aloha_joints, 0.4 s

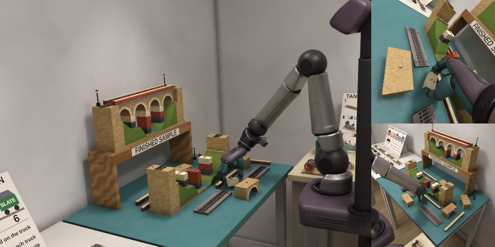R joints 13 12 -4 125 66 42 -114, 438 18 34, 6 7 -100, 69 72 9, 45, tips 15 15 125, 23 76 126, 7 76 126, -10 40 61, -21 39 56. Torso joints 530. Camera -161 1477 643, 46 -86 -23, -88 -46 -6
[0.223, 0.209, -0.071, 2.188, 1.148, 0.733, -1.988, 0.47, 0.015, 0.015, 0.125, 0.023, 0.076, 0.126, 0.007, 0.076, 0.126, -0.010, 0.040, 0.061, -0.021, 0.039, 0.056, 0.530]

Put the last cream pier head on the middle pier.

[0.129, 0.034, -0.058, 2.150, 0.952, 0.581, -1.442, 0.32, 0.016, 0.030, 0.123, 0.023, 0.068, 0.124, 0.006, 0.068, 0.124, -0.010, 0.040, 0.058, -0.021, 0.039, 0.052, 0.530]
